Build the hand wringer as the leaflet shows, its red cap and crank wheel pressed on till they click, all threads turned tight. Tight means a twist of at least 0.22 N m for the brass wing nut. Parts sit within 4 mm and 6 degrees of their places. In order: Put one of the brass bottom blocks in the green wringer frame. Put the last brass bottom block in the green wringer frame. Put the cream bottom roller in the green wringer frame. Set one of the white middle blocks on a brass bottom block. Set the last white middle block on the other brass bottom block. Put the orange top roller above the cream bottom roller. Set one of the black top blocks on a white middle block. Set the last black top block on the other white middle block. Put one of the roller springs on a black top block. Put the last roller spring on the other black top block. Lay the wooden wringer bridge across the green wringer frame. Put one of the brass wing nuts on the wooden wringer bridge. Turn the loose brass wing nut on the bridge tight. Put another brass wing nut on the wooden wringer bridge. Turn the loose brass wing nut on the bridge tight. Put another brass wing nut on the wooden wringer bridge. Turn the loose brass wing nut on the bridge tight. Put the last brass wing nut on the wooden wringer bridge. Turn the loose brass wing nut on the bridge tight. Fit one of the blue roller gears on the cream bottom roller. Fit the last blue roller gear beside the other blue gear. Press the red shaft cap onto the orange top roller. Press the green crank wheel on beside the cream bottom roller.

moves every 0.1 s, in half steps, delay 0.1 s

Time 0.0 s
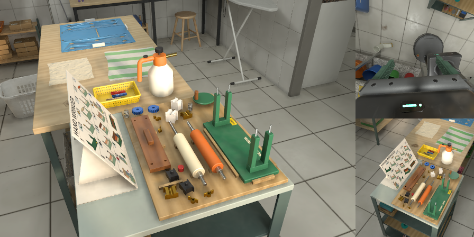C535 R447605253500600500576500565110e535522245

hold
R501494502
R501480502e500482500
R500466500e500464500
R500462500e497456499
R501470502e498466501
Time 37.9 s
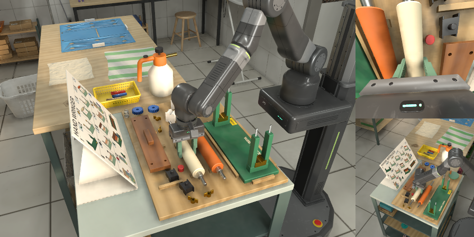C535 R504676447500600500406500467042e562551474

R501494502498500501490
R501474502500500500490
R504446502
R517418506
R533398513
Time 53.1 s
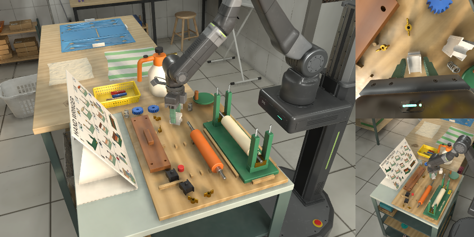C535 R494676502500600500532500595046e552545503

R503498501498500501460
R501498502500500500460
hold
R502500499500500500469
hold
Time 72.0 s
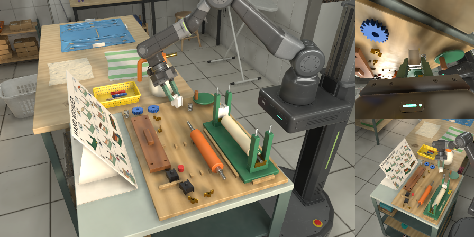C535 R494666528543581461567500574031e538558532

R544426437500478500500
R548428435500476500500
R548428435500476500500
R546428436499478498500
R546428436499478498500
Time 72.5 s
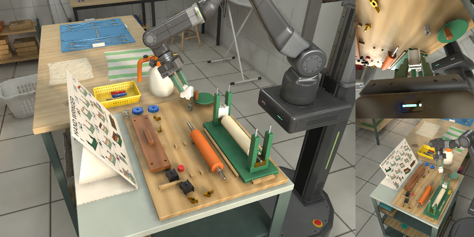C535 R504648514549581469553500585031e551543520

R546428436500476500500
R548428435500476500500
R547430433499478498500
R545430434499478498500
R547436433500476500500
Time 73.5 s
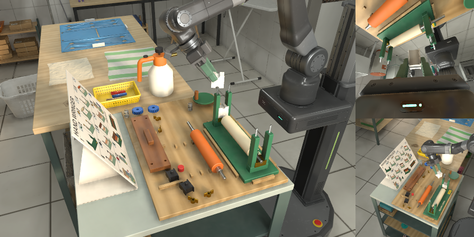C535 R531616473558581495509500600031e577528501

R560510416500478500500
R559510415497478499500
R557510416497478499500
R557510416500478500500
R557510416500478500500
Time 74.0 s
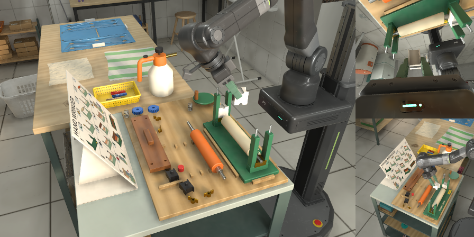C535 R546619450558581508487500599031e583529489

R558510417499476498500
R549518430497480499500
R537534448498486501500
R521540472500492500500
R508540490
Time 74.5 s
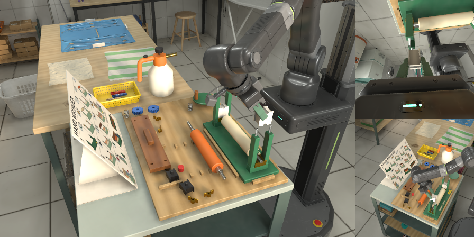C535 R559624429555581519468500595031e588534475

R501530502
hold
R502500503
hold
hold
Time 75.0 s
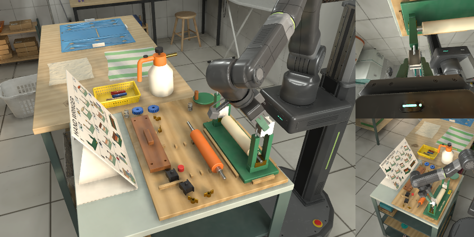C535 R560631427555581520467500594031e586537472

hold
hold
R500498507
hold
hold
hold
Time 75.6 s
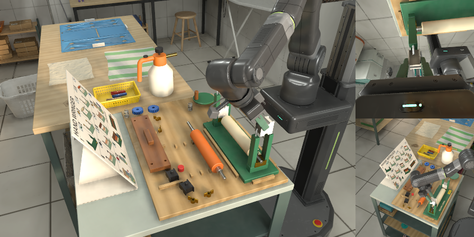C535 R560631428555581520467500594031e586536472

R501508502
R501520502
R501536502
R502552503
R502570503
R499580503
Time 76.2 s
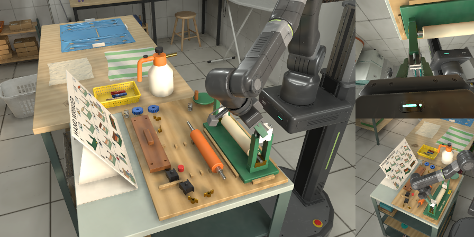C535 R560639428556581520467499594031e584539469

R499574503498500501500
R502560503
R502540503
R502524503
R502510503
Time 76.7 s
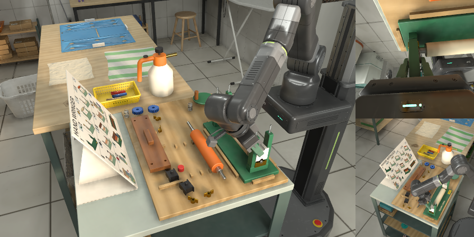C535 R560656428555581519467500594031e580547463

R501502502
hold
hold
R501502502498500501510
hold
hold
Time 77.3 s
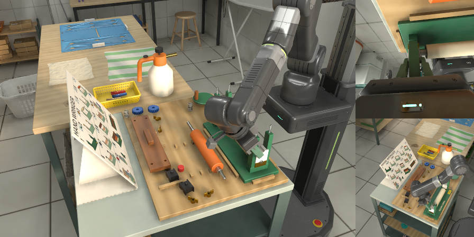C535 R560658428556581519467500594031e579547462

hold
R494486501
R482468497
R469452490
R461442488
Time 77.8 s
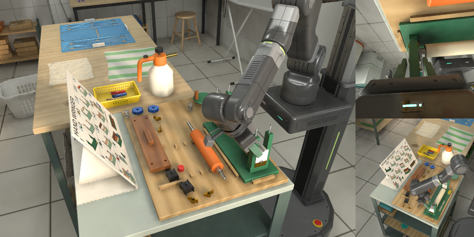C535 R558655427555581519467500594041e579547463

R459446494499492503500
R458462508497480506500
R462484518496470509503
R468500524493466511500
R476510526493466511504
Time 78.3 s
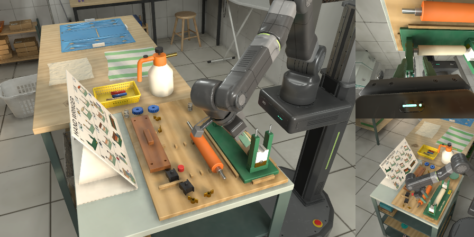C535 R547644427549584524455500589041e578546465

R478514529493466511500
R477514528491466512500
R476514526491464512500
R477514525490464511503
R477514525489466509500
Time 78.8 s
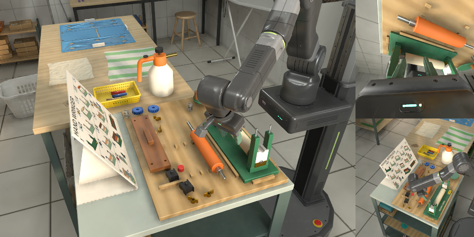C535 R539649434529591531426500568048e580544467

R477512525489466509500
R477514525489464509500
R476514523488464507500
R476512523485466506500
R479512524487466505504
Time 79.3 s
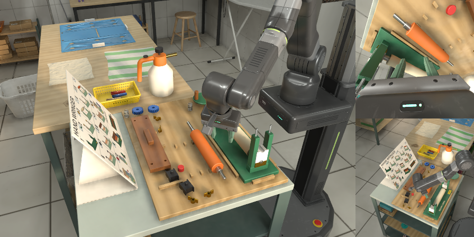C535 R533653440512595527408500540048e582540470

R479512524487466505500
R480512521486466504505
R480512521485466502500
R479514524485466502500
R480512521487466501500
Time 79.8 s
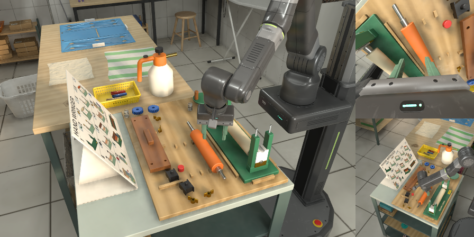C535 R527657446502599516400501508053e582537475

R481512523487466501503
R483512522486464499500
R483514522486466499500
R483516519487468498500
R489522516491476496500
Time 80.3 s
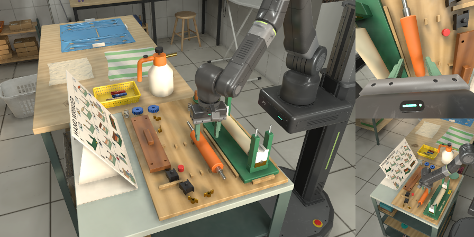C535 R521661451499600504403500476056e578536480

R494530510495486499500
R498528504
hold
R503500501500500500500
hold
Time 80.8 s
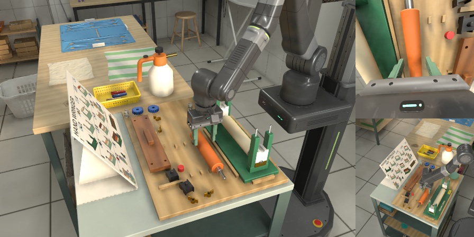C535 R520667453500600500406500467056e574538480

hold
R502512503
R504524502
R503530501
R503528501
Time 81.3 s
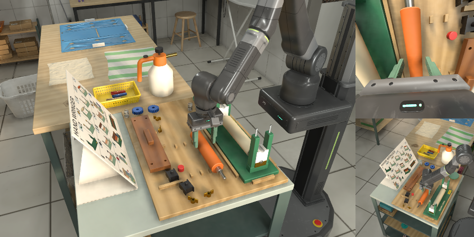C535 R520670453500600500406500467056e573539479

R504528502
R501524502
R501514502
hold
hold
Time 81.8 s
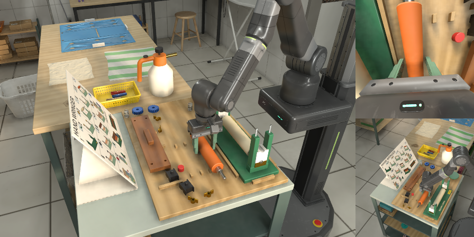C535 R520676453500600500406500467056e570543476

R501498502498500501460
R501500502500500500460
R502498503500500500460
R501498502
R501498502500500500460
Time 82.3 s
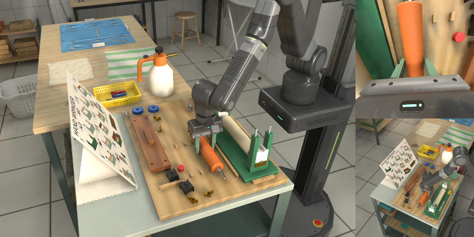C535 R520676453500600500406500467042e570543476

R503498501500500500490
R503494501500500500490
R503474501500500500490
R504446502
R513416506
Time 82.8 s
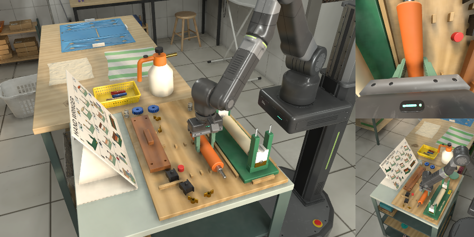C535 R520673453500600501406500467042e571542477

R522396510
R528388512
R530390512
R530392512
R531392514
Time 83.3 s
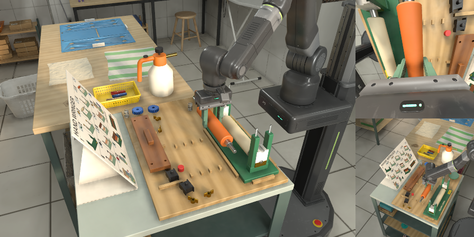C535 R527647455500600500406500467042e586528489

R534392515
R542400517
R563446524
R580498530
R574532528
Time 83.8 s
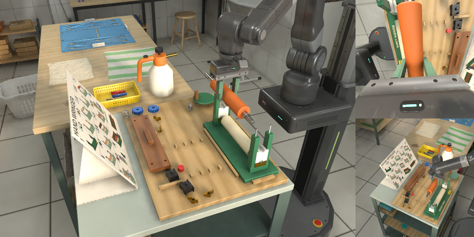C535 R538626459500600500406500467042e603518503

R557542522
R530544512
R509536504
R501518502
R501502502
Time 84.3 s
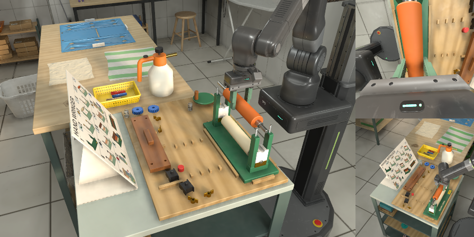C535 R550638463500600500406500467042e606518504

hold
hold
R500504500
R502516499497500499500
R502536499
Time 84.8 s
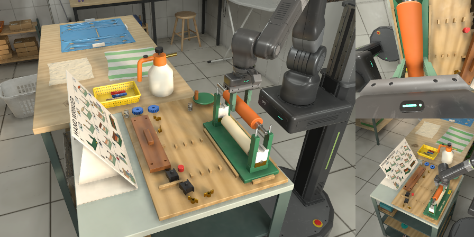C535 R550640463500600500406500467042e605518503

R501552502
R501558502
R501552502
R502536503
R502520503
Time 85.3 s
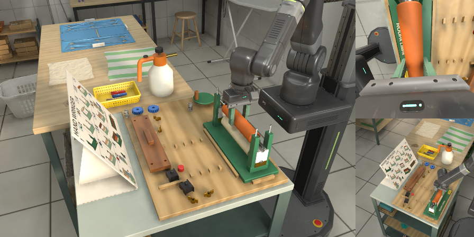C535 R550655463501600500406500467042e598522494

R501506502
hold
hold
R503500501498500501510
hold
hold
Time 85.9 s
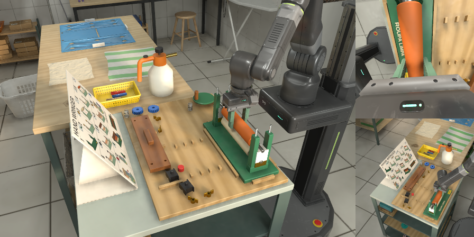C535 R550657463500600500406500467042e596523492

hold
R501488502
R501466502
R494446494
R481436479500498500500
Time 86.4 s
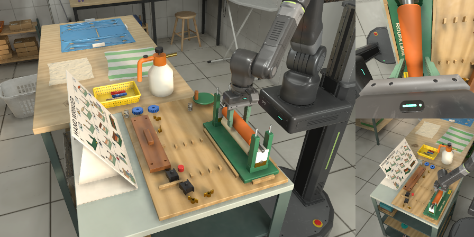C535 R550654463500600499406500467052e598522494

R462442459500496500496
R446460439500494500500
R437476428500494500495
R434484423500494500500
R432488424500494500500
